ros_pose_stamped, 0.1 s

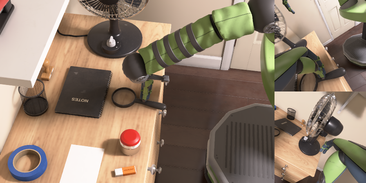R 520 21 209, 0 0 -100, 100 0 0, 118, tips 15 -28 141, 23 110 144, 6 110 144. L 594 374 30, 0 7 -100, 0 100 7, 0, tips 15 -41 145, 24 -47 143, 6 -45 143. Camera 468 1358 1168, 10 -66 -75, -99 -16 1
right_pose: {position: {x: 0.5203, y: 0.0209, z: 0.2092}, orientation: {x: -0.707, y: -0.707, z: 0.001, w: 0.001}}
right_gripper: {position: 0.1181}
right_thumb: {thumb_x: 0.0151, thumb_y: -0.0277, thumb_z: 0.1408}
right_index: {index_x: 0.0232, index_y: 0.1102, index_z: 0.1438}
right_middle: {middle_x: 0.0062, middle_y: 0.1104, middle_z: 0.1438}
left_pose: {position: {x: 0.5936, y: 0.3740, z: 0.0297}, orientation: {x: -0.001, y: 0.999, z: 0.034, w: 0.001}}
left_gripper: {position: 0.0000}
left_thumb: {thumb_x: 0.0153, thumb_y: -0.0406, thumb_z: 0.1454}
left_index: {index_x: 0.0238, index_y: -0.0471, index_z: 0.1434}
left_middle: {middle_x: 0.0060, middle_y: -0.0453, middle_z: 0.1428}

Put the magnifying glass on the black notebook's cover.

right_pose: {position: {x: 0.5205, y: 0.0208, z: 0.2091}, orientation: {x: -0.707, y: -0.707, z: 0.001, w: 0.001}}
left_pose: {position: {x: 0.5937, y: 0.3741, z: 0.0384}, orientation: {x: -0.001, y: 0.999, z: 0.034, w: 0.001}}
left_thumb: {thumb_x: 0.0153, thumb_y: -0.0486, thumb_z: 0.1444}
left_index: {index_x: 0.0228, index_y: -0.0451, index_z: 0.1404}
left_middle: {middle_x: 0.0060, middle_y: -0.0503, middle_z: 0.1418}
